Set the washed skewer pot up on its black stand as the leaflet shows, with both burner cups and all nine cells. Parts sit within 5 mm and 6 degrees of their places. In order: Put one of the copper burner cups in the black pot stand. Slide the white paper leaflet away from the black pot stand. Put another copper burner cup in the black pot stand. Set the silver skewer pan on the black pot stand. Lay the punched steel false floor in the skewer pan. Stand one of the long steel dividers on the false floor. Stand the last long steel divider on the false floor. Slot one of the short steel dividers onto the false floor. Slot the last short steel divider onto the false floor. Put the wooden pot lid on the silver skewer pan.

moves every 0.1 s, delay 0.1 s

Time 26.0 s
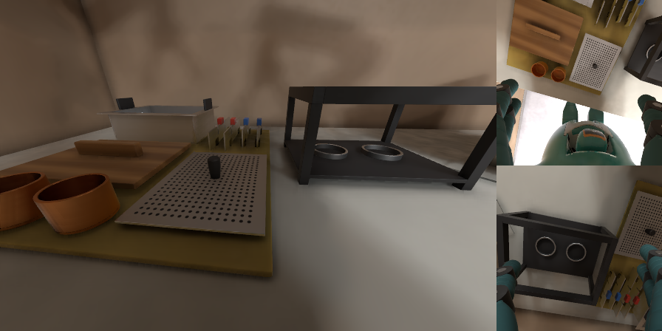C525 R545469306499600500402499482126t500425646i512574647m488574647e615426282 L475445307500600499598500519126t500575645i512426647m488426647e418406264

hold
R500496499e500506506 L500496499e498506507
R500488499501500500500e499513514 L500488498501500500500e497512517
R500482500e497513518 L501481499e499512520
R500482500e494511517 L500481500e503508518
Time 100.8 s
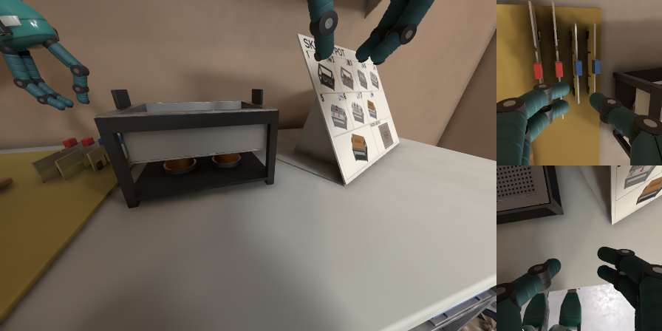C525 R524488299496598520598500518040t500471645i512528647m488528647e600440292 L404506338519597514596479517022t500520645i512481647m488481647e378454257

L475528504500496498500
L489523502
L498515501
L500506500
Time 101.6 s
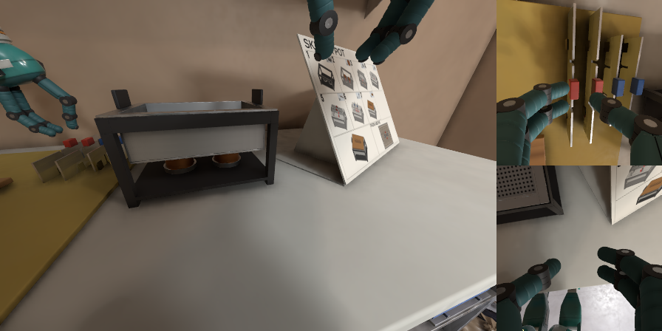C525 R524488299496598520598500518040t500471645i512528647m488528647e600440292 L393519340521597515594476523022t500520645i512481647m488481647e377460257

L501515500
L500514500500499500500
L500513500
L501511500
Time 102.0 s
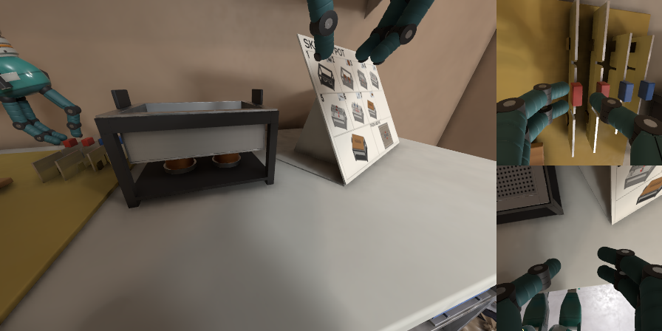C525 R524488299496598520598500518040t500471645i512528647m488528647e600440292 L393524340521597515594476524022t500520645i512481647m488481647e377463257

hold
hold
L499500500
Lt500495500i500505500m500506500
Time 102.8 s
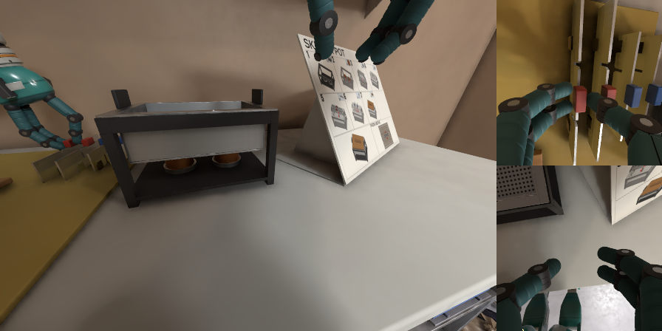C525 R524488299496598520598500518040t500471645i512528647m488528647e600440292 L393527340521597515594476524013t500516646i512485647m488486647e377464257

Lt500500499i500505500m500501499
Lt500497498i500502499m500504498
Lt500491496i500505497m500507496
Lt500486494i500508496m500510496
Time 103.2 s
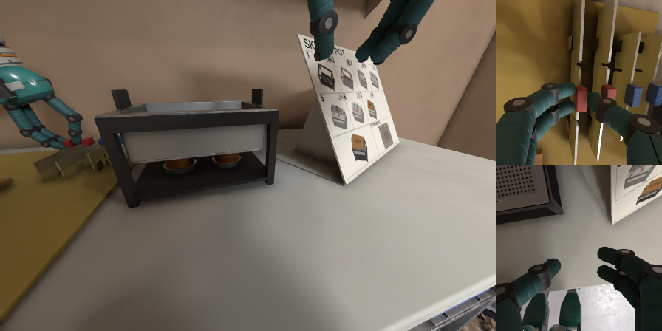C525 R524488299496598520598500518040t500471645i512528647m488528647e600440292 L393527340521597515594476524011t500516646i512488647m488487647e377464257

Lt500486494i500509496m500511496
L501494500
L501484500
L501473500500497500500
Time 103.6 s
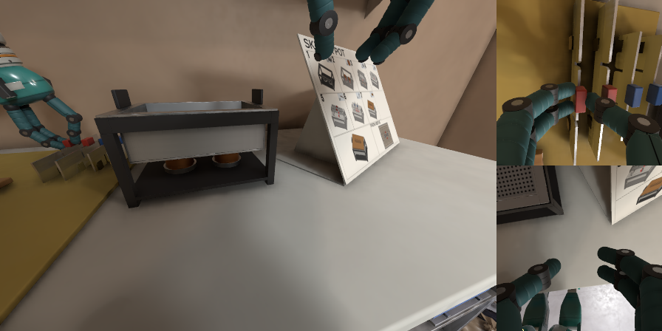C525 R524488299496598520598500518040t500471645i512528647m488528647e600440292 L393527340521597515594476524008t500513645i512488646m488488647e377464257

L502465499500492500500
L504462499500487500500e498478496
L507462499499484500500
L512463499499482500500
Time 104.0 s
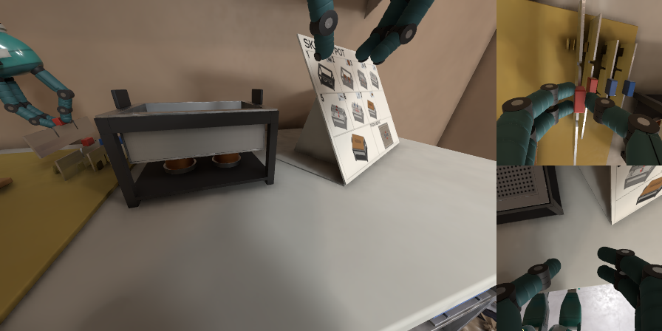C525 R524488299496598520598500518040t500471645i512528647m488528647e600440292 L394513340519597517591476534008t500512644i512488646m488488647e376457255

L516465499499482501500
L520467499499482501500
L524469498499482500500
L528472499499482500500
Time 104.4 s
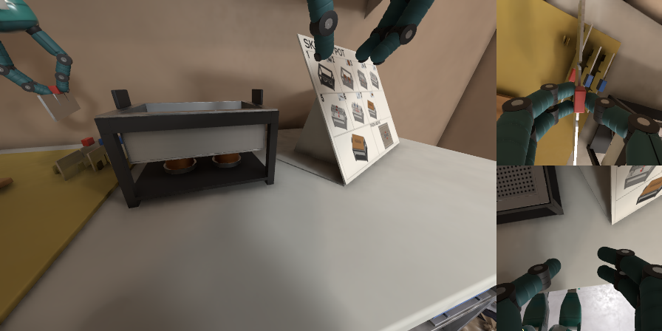C525 R524488299496598520598500518040t500471645i512528647m488528647e600440292 L400498339513597520579478558007t500512644i512488646m488488647e377449255

L530474499499482501500
L532477498499482501500
L533481498499482500500
L534484499499482500500t500489496i500510496m500512495
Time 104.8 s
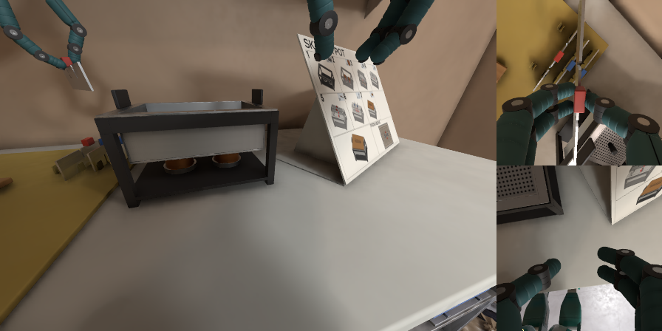C525 R524488299496598520598500518040t500471645i512528647m488528647e600440292 L413486339506597522560479577007t500512644i512488646m488488647e381443258

L535487499499482500500
L537490499499482500500
L539494498499482500500e522488516
L540497498499481500500
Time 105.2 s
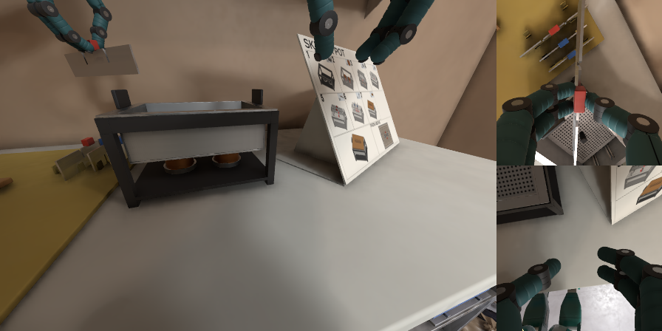C525 R524488299496598520598500518040t500471645i512528647m488528647e600440292 L428480338499598521538481591007t500512645i512488646m488488647e389438264

L540498498499481500500
L540501499499482500500
L541500499499482500500
L541499499499482500500
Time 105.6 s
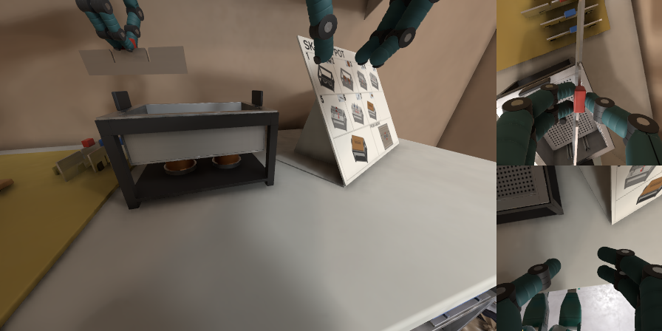C525 R524488299496598520598500518040t500471645i512528647m488528647e600440292 L445480337493598519511482598007t500512645i512488646m488488647e400435271

L541499499499482500500
L539501498499482500500
L536505499500482500500
L528511499500486499500
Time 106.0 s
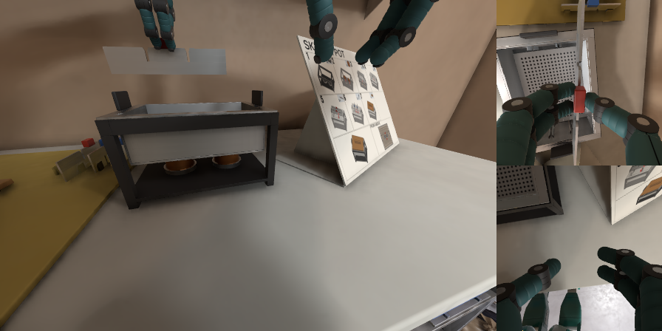C525 R524488299496598520598500518040t500471645i512528647m488528647e600440292 L463480337488598515484483597007t500512645i512488646m488488647e415434278

L518518499500493499500
L508521500
L503519500
L500513500
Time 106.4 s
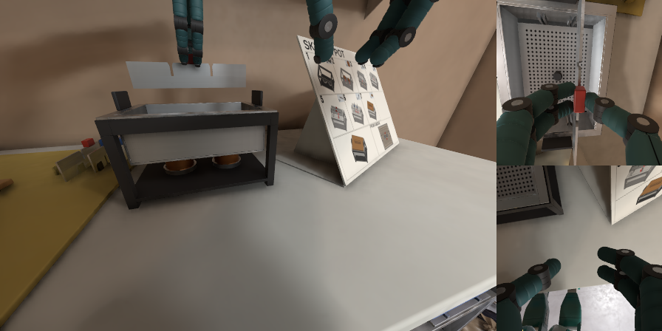C525 R524488299496598520598500518040t500471645i512528647m488528647e600440292 L471487336487598513471484594007t500512645i512488646m488488647e422436281

hold
hold
hold
L500500500
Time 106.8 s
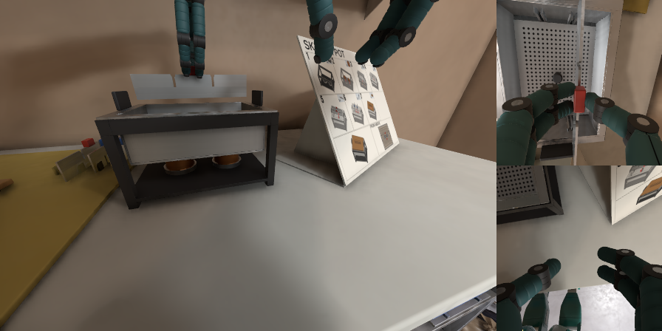C525 R524488299496598520598500518040t500471645i512528647m488528647e601440292 L472491336487598513472483594007t500512645i512488646m488488647e421438282

L500500501499500501500
L501501502495500503500
L503502502492500504500
L502504502494500503500
L501505501
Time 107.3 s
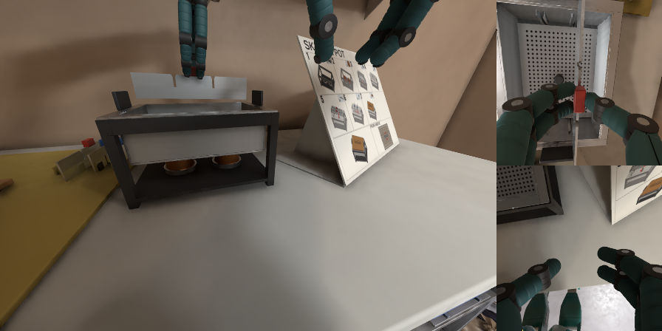C525 R524488299496598520598500518040t500471645i512528647m488528647e601440292 L472491337484598507472489595007t500512645i512488646m488488647e426439283

L500506500
L500506499
L501506500
L501505500
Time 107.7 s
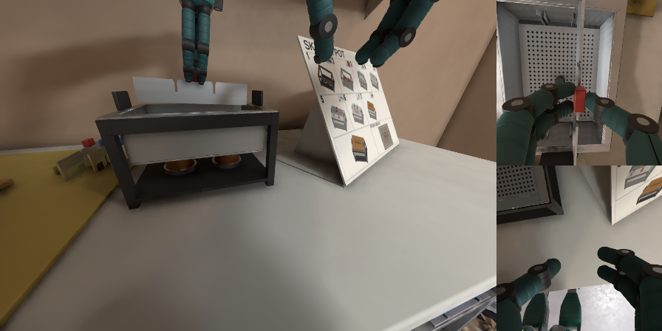C525 R524488299496598520598500518040t500471645i512528647m488528647e601440292 L472494337483598505472490596007t500512645i512488646m488488647e427440284

L501505500
L499505500
L498506500501500498500
L498506500501500497500
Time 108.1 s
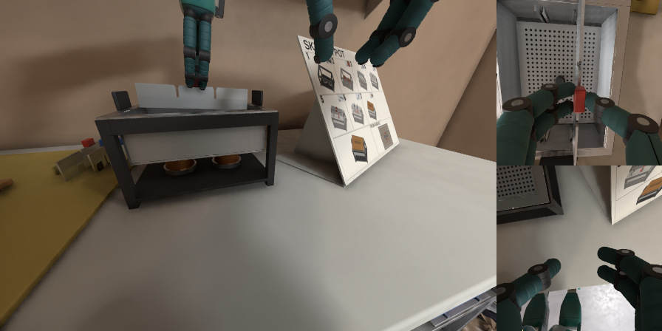C525 R524488299496598520598500518040t500471645i512528647m488528647e601440292 L472496337483598505472490596007t500512645i512488646m488488647e427441284

L498505499501500497500
L498504499501500497500
L499505500
L500506500
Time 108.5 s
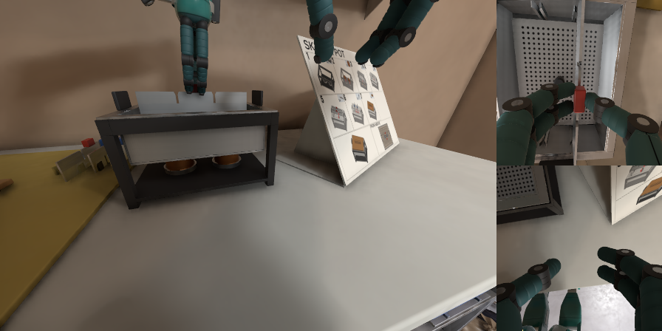C525 R524488299496598520598500518040t500471645i512528647m488528647e601440292 L472499337487599507472490595007t500512645i512488646m488488647e423443283

L500505500
L500505500
L500505500
L500506500
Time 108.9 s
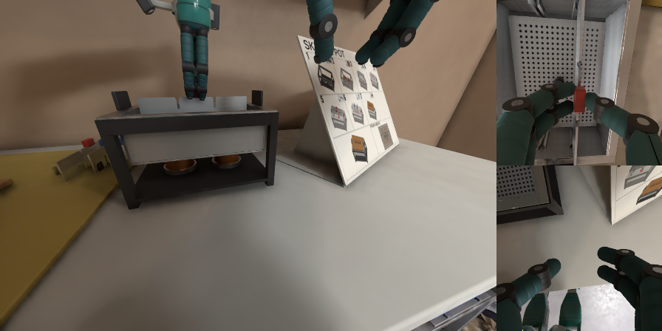C525 R524488299496598520598500518040t500471645i512528647m488528647e601440292 L472501337487599507472490595007t500512645i512488646m488488647e423444284

L500506500
L500505500
L500505500
L500506499t500490496i500511495
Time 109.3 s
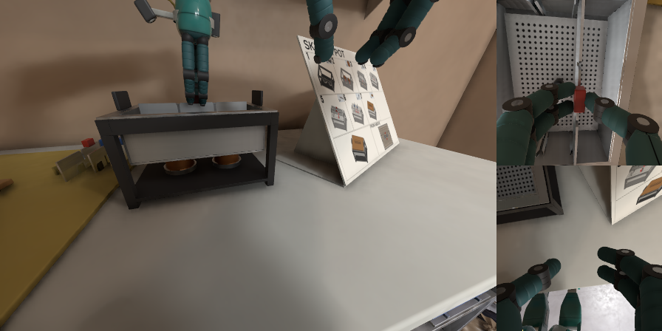C525 R524488299496598520598500518040t500471645i512528647m488528647e601440292 L471504337487599507472490595007t500512645i512488646m488488647e422445284

L500506499
L500505500
L500505501
L500505500
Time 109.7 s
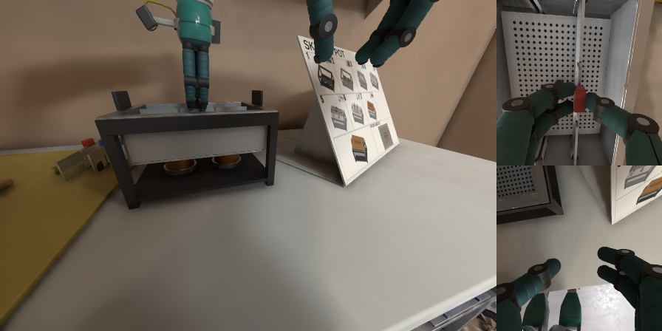C525 R524488299496598520598500518040t500471645i512528647m488528647e601440292 L471506336487599507472490595007t500513645i512488646m488488647e422446284

L500505500
L500505500
L500506500
L501505500
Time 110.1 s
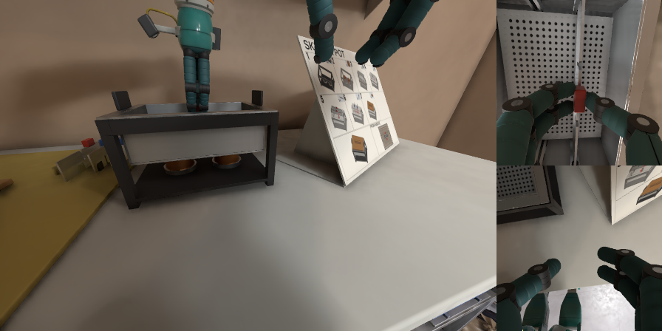C525 R524488299496598520598500518040t500471645i512528647m488528647e601440292 L471508337487599507472490595007t500513645i512488646m488488647e422448284

hold
L500500500
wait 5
Lt500493498i500507497m500508497
Lt500498499i500502499m500502499
Lt500501500i500499500m500499500
Lt500502500i500497500m500497500
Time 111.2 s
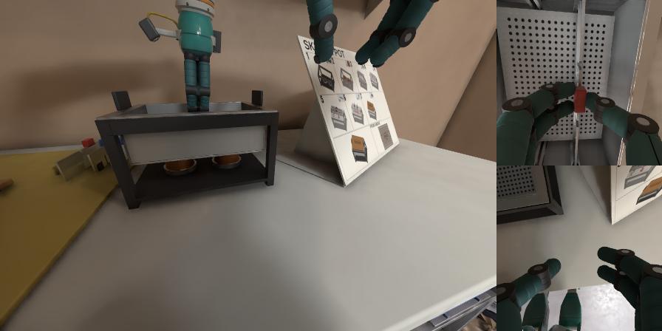C525 R524488299496598520598500518040t500471645i512528647m488528647e601440292 L472509337487599507472490595009t500514645i512488646m488487647e422448284

Lt500503500i500496500m500496500
Lt500504500i500496500m500496500
Lt500503500m500496500
hold
L500497500t500501500i500499500
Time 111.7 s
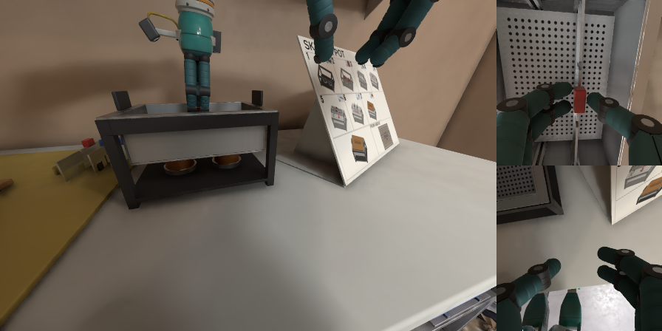C525 R524488299496598520598500518040t500471645i512528647m488528647e601440292 L471509337487599507472490595017t500518645i512484646m488483647e422448284

L500487500i500499500
L500477500500502500500
L498472500501508500500
L494472500502514500500t500502500i500498500m500499500
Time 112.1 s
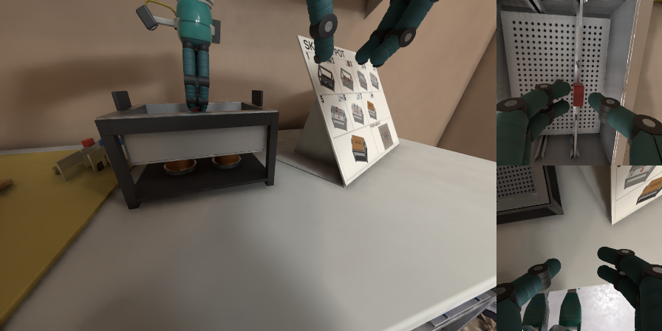C525 R524488299496598520598500518040t500471645i512528647m488528647e601440292 L472504337488599507473490596019t500519645i512483646m488482647e422446284

L489475500502517500500
L485480500501518501500i500499500
L479487501501519501500
L474491502502519500500
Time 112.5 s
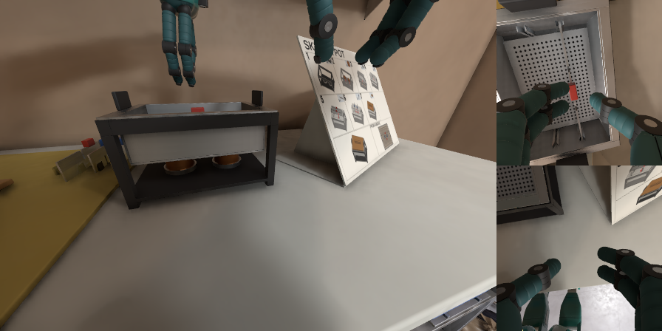C525 R524488299496598520598500518040t500471645i512528647m488528647e601440292 L467493337490599512496488599022t500520645i512481646m488481647e417441281

L469496502502518499500
L466500502501518499500
L465503502501518500500
L466504502501518500500
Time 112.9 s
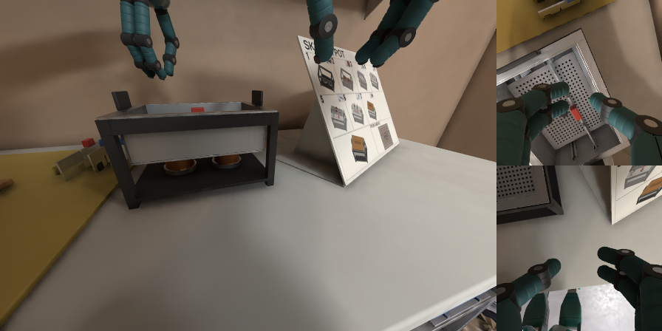C525 R524488299496598520598500518040t500471645i512528647m488528647e601440292 L455491338494598517524485596022t500520645i512481646m488481647e405441276

L466506502502519499500
L467508502502519499500
L467509503501518499500
L468510503501518499500
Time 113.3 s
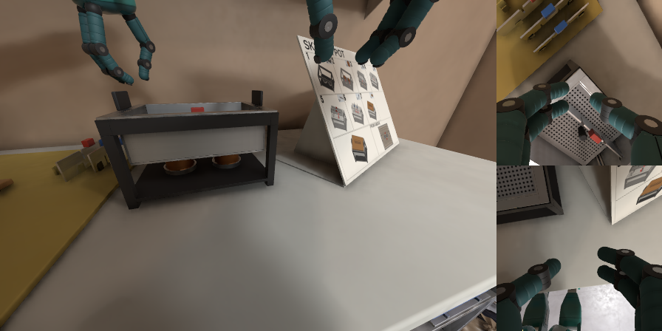C525 R524488299496598520598500518040t500471645i512528647m488528647e601440292 L440494339501598520549482585022t500520645i512481646m488481647e393444269

L468512502501518499500
L468514502501518499500
L468515503501519499500
L469516503501519499500
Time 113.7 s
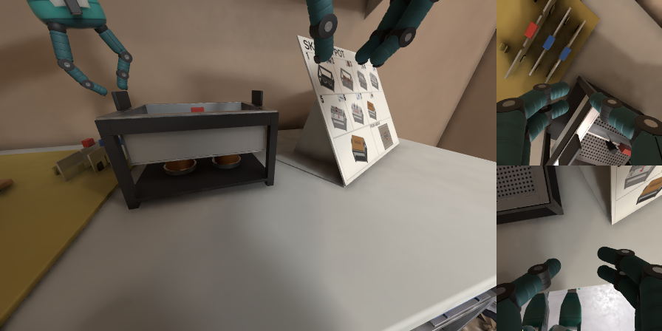C525 R524488299496598520598500518040t500471645i512528647m488528647e601440292 L426499340508598520570480568022t500520645i512481646m488481647e385449264

L470517502501518499500
L470517502501518499500
L469517503501519499500
L470518503501518499500
